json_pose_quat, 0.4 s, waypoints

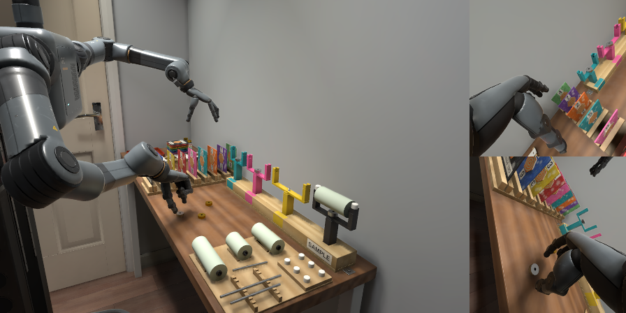R 417 -73 42, 26 -14 -96, 65 76 6, 32, tips 16 13 124, 26 79 125, 6 44 75, -13 40 66. L 560 290 253, 0 0 -100, -99 12 0, 96, tips 17 13 122, 29 -106 123, 6 -107 125, -18 -107 121. Base. Camera 325 -980 476, 28 92 -29, 96 -28 2
{"right": {"position": [0.417, -0.073, 0.042], "rotation": [0.146, 0.346, 0.927, -0.020], "gripper": 0.032, "thumb": [0.016, 0.013, 0.124], "index": [0.026, 0.079, 0.125], "middle": [0.006, 0.044, 0.075], "ring": [-0.013, 0.040, 0.066]}, "left": {"position": [0.560, 0.290, 0.253], "rotation": [0.000, -0.662, 0.749, -0.001], "gripper": 0.096, "thumb": [0.017, 0.013, 0.122], "index": [0.029, -0.106, 0.123], "middle": [0.006, -0.107, 0.125], "ring": [-0.018, -0.107, 0.121]}, "base": [0.000, 0.000, 0.000]}

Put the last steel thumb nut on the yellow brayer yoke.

{"right": {"position": [0.415, -0.072, 0.015], "rotation": [0.143, 0.341, 0.929, -0.022], "gripper": 0.019, "thumb": [0.016, 0.022, 0.124], "index": [0.025, 0.069, 0.125], "ring": [-0.013, 0.040, 0.067]}}
